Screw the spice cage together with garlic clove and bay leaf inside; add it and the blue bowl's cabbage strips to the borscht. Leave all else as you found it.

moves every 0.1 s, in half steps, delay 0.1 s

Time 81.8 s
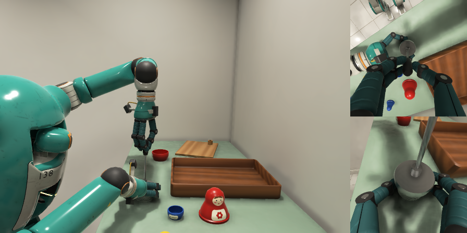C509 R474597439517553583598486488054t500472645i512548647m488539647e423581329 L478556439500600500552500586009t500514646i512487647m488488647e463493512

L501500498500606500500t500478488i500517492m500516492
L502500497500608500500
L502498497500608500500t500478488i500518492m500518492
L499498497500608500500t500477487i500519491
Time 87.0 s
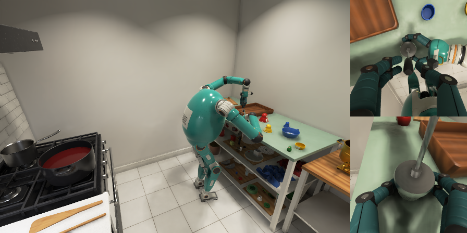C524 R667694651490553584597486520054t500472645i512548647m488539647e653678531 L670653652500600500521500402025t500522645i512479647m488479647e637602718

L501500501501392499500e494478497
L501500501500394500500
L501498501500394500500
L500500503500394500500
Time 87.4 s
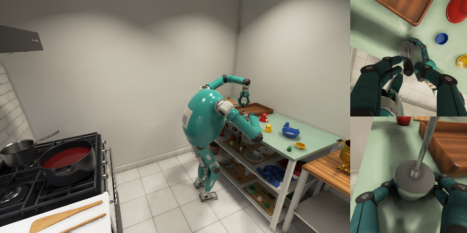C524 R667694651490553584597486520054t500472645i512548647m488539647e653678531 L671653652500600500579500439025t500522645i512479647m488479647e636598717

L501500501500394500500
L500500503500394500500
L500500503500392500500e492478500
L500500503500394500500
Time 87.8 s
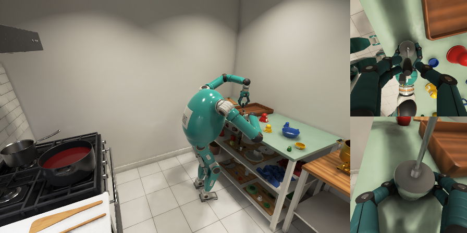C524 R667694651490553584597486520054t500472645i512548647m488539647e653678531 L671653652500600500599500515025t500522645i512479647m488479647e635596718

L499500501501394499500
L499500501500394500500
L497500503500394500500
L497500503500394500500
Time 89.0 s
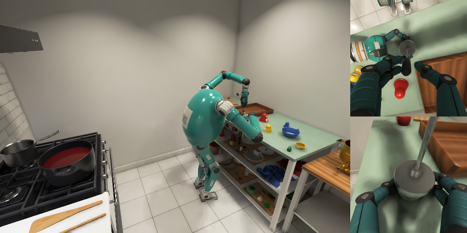C524 R667694651490553584597486520054t500472645i512548647m488539647e653678531 L670653653500600500495500600020t500519645i512482647m488482647e632588717

L500500500500506500500t500495500i500505500m500506500
L500500500500512500500t500495500i500505500m500505500
L500500500500518500500t500495500i500505500m500506500
L501500499500534500500t500499500i500501500m500502500
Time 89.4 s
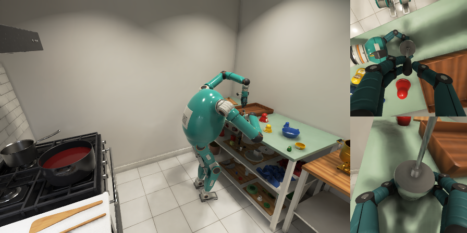C524 R667694651490553584597486520054t500472645i512548647m488539647e653678531 L670653653500600500502500600010t500514646i512486647m488487647e632588717

L501502499500552500500t500490496i500507497m500508497
L501502499500576500500t500482490i500514493m500514493
L503500500500596500500t500480490i500515493m500515493
L503500500500604500500i500515494
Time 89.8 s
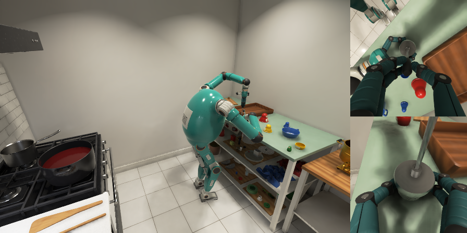C524 R667694651490553584597486520054t500472645i512548647m488539647e653678531 L671653653500600500555500583005t500511645i512488646m488489646e633592717

L501500499500608500500t500481490i500515494m500516493e504512502
L500500497500608500500t500480490i500516494
L500498497500608500500
L500500497500608500500
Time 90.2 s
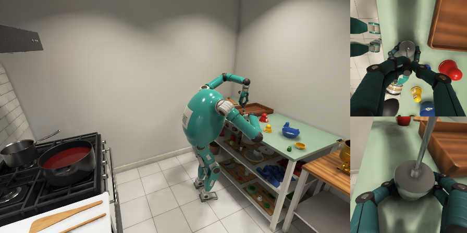C524 R667694651490553584597486520054t500472645i512548647m488539647e653678531 L671653653500600500596500527005t500511645i512489646m488489646e634594718

L500500497500610500500t500483492i500513494m500514494
L500500497500608500500t500487494i500510496m500510496
L499500499500606500500t500488494e504510499
L497500497500608500500i500509496
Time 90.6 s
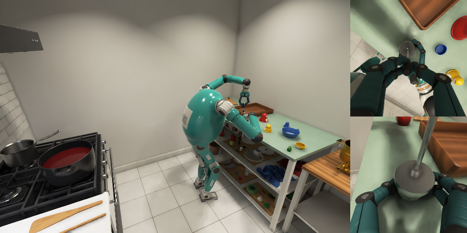C524 R667694651490553584597486520054t500472645i512548647m488539647e653678531 L671653652500600500586500449006t500512645i512489646m488489646e636599718

L497500497499610499500m500509496
L499500499499608499500
L497500500500608500500
L497500500500608500500e501508501
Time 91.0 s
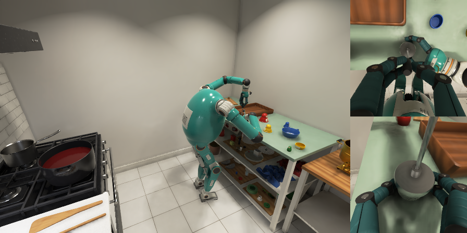C524 R667694651490553584597486520054t500472645i512548647m488539647e653678531 L670653652500600500511500401006t500512645i512488646m488489646e637603718

L497500500500608500500t500487494i500511496m500511496
L497498500500608500500
L499500501500608500500
L499500501500608500500
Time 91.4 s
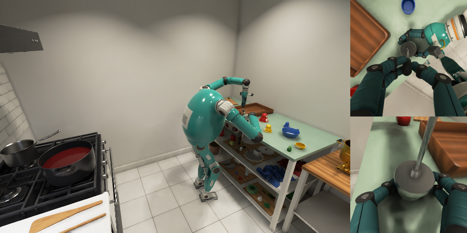C524 R667694651490553584597486520054t500472645i512548647m488539647e653678531 L670653652500600500435500424006t500512645i512488646m488489646e638606718

L499500501500608500500
L499498501500608500500e501508501
L500500503500608500500
L500498503500608500500
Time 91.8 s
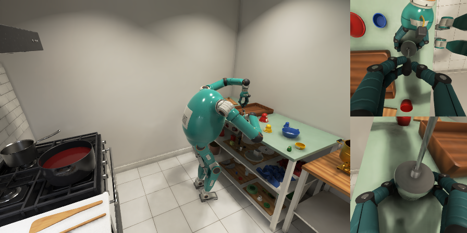C524 R667694651490553584597486520054t500472645i512548647m488539647e653678531 L669654652500600500401500485006t500512645i512488646m488489646e638608718

L501498501500608500500
L501500501500608500500
L501500501500600500500e500508500
L501500501500564500500
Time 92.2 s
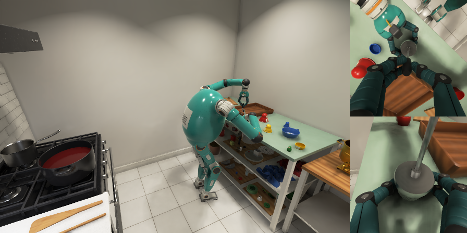C524 R667694651490553584597486520054t500472645i512548647m488539647e653678531 L670654653500600500426500568006t500512645i512488646m488489646e639611718

L500498500500524500500t500488495i500510496m500510496
hold
hold
L500498500500498500500t500491496i500507497m500507497
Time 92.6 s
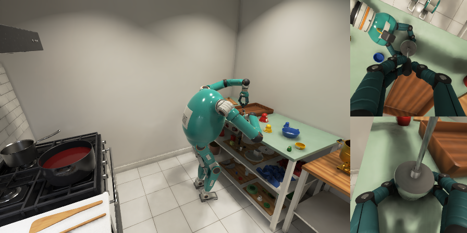C524 R667694651490553584597486520054t500472645i512548647m488539647e653678531 L670654653500600500434500575006t500512645i512488646m488489646e639612718

L500500500500494500500t500497499i500503499m500502499
L500500500500486500500t500501500i500499500m500499500
L500498500500474500500t500502500i500498500m500498500
L499498499500454500500t500503500i500496500m500497500
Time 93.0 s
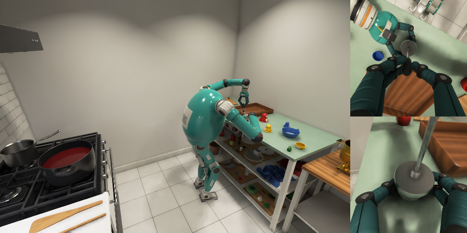C524 R667694651490553584597486520054t500472645i512548647m488539647e653678531 L670654653500600500428500570009t500513645i512488647m488487647e638611718

L499500499500434500500t500504500i500496500m500496500
L499502499500414500500t500508500i500493500m500493500
L499500499500400500500t500506500
L500500497500396500500e497482500
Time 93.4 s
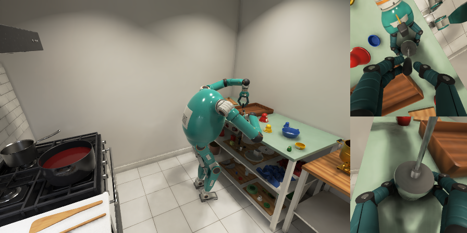C524 R667694651490553584597486520054t500472645i512548647m488539647e653678531 L670654653500600500402500521020t500519645i512482647m488482647e638610718

L500500497500394500500
L501500499500392500500m500499500
L501500499500394500500
L501500499500394500500
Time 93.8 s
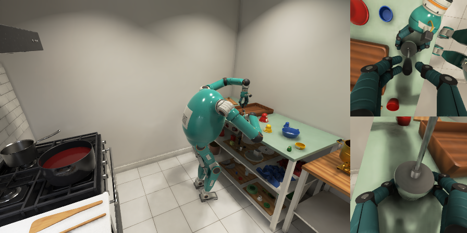C524 R667694651490553584597486520054t500472645i512548647m488539647e653678531 L670653652500600500416500445025t500522645i512479647m488479647e638607718

L501500499500392500500e496482501
L501500499500392500500
L501500499500394500500
L503500500500394500500
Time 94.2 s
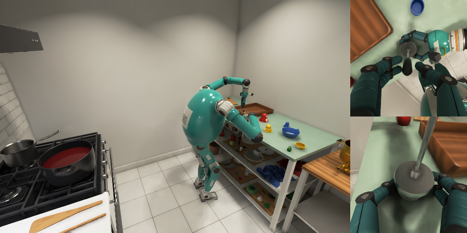C524 R667694651490553584597486520054t500472645i512548647m488539647e653678531 L670654652500600500482500402025t500522645i512479647m488479647e637604718

L501500501500394500500
L501500501500394500500e494480500
L501500501500394500500
L501498501500392500500
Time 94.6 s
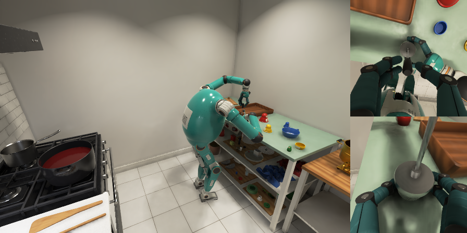C524 R667694651490553584597486520054t500472645i512548647m488539647e653678531 L671654652500600500558500419025t500522645i512479647m488479647e637601718

L501500501500392500500
L501500501500394500500
L500500503500394500500
L500500503500394500500e492478500
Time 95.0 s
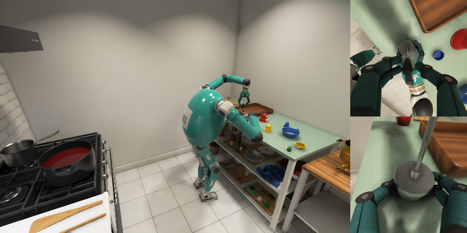C524 R667694651490553584597486520054t500472645i512548647m488539647e653678531 L671654652500600500600500496025t500522645i512479647m488479647e635597718

L500500503500394500500
L500500503501394501500
L499502501501394501500
L499500501501394499500
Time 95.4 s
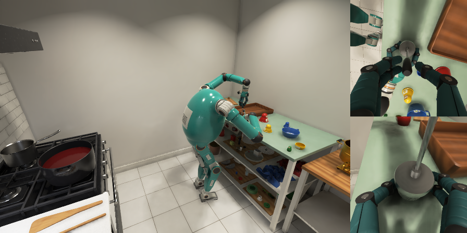C524 R667694651490553584597486520054t500472645i512548647m488539647e653678531 L671654653500600500579500562025t500522645i512479647m488479647e634594717

L497498503501394499500
L497498500500394500500e493478495
L497500500500402500500
L499500501500438500500
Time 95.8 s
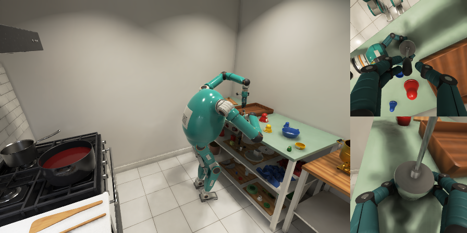C524 R667694651490553584597486520054t500472645i512548647m488539647e653678531 L670653653500600500511500599025t500522645i512479647m488479647e633590717

L500500500500478500500
hold
L500500500
hold
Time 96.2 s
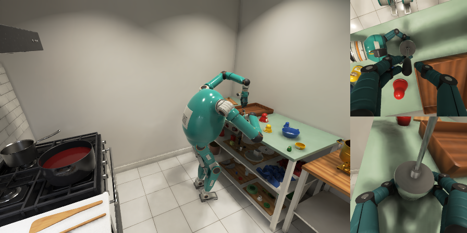C524 R667694651490553584597486520054t500472645i512548647m488539647e653678531 L670653653500600500493500600025t500522645i512479647m488479647e633589716

hold
hold
L500502500
hold
hold
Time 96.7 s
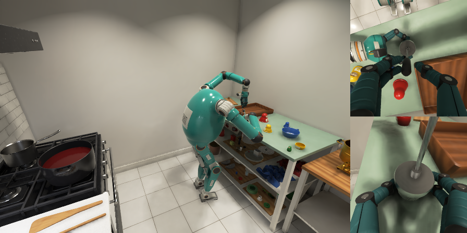C524 R667694651490553584597486520054t500472645i512548647m488539647e653678531 L670654653500600500493500600025t500522645i512479647m488479647e633589716

hold
Lt500496500i500505500m500505500
L500500500500502500500
L500500500500504500500t500496500i500505500m500505500
L500500500500506500500t500496500i500505500m500506500
L500500500500510500500t500496500i500505500m500506500
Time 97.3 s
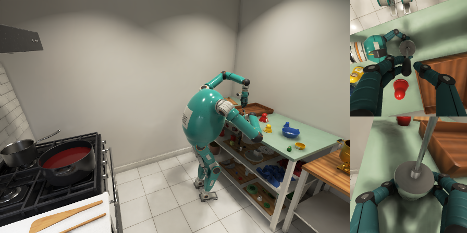C524 R667694651490553584597486520054t500472645i512548647m488539647e653678531 L670654653500600500495500600017t500518645i512484647m488484647e633589716

L501500501500518500500t500496500i500505500m500506500
L501500501500534500500t500496500i500504500
L500500500500552500500t500496498i500503498m500504498
L501500499500576500500t500487494i500511495m500511495
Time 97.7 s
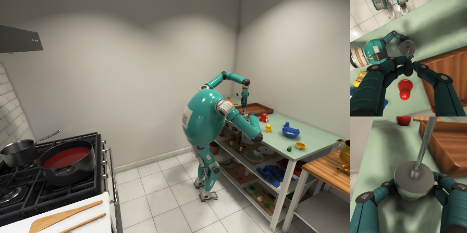C524 R667694651490553584597486520054t500472645i512548647m488539647e653678531 L670654653500600500510500599009t500515646i512488647m488489647e633590717

L501500499499598501500t500479489i500517492m500517492
L503500497499606501500i500516493m500516493e506516503
L503500497500608500500t500479490i500516493m500516493
L500498497500610500500t500485493i500511495m500512495
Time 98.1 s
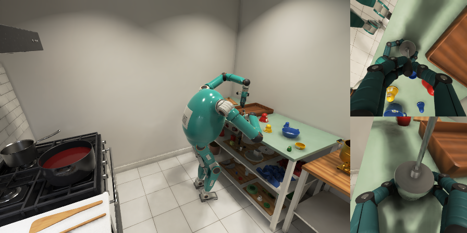C524 R667694651490553584597486520054t500472645i512548647m488539647e653678531 L671654653500600500577500564005t500513644i512490646m488490646e635594717

L500498497499608499500t500486494i500511496m500511495
L500500497500608500500t500487494e504510499
L500500497500608500500
L500500497500608500500
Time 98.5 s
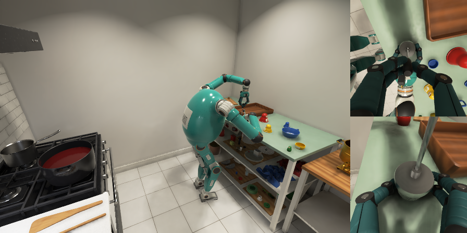C524 R667693651490553584597486520054t500472645i512548647m488539647e653678531 L671654652500600500599500488006t500513645i512489646m488490646e636597718

L499500499500610500500
L499498499500608500500
L499500499500608500500i500510496m500510496
L497500497500610500500t500487495e503510500
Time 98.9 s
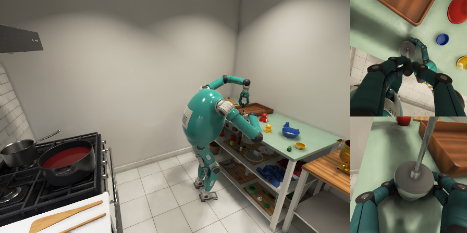C524 R667693651490553584597486520054t500472645i512548647m488539647e653678531 L671654652500600500559500419006t500513645i512489646m488490646e637602718

L496500498500610500500
L497498500500608500500t500488495
L499500501500608500500
L499500501500610500500
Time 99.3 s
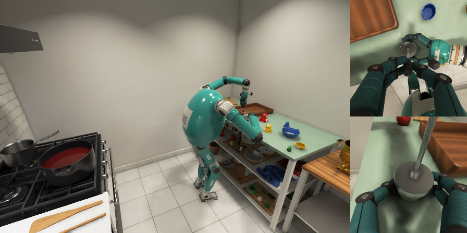C524 R667694651490553584597486520054t500472645i512548647m488539647e653678531 L670654652500600500481500402006t500513645i512489646m488490647e638605718

L497500500500608500500t500489495i500509496m500509496e501510501
L497498500499608501500
L499498501500610500500
L500500503500608500500
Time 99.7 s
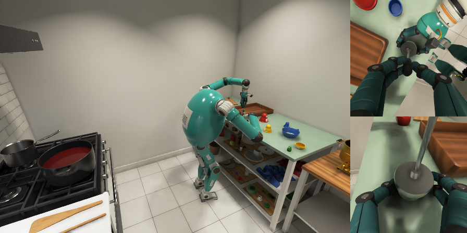C524 R667693651490553584597486520054t500472645i512548647m488539647e653678531 L670654652500600500415500447006t500513645i512489646m488490647e638608718

L500500503500608500500
L500500503500608500500e501508501
L500500503500608500500
L501498501500608500500
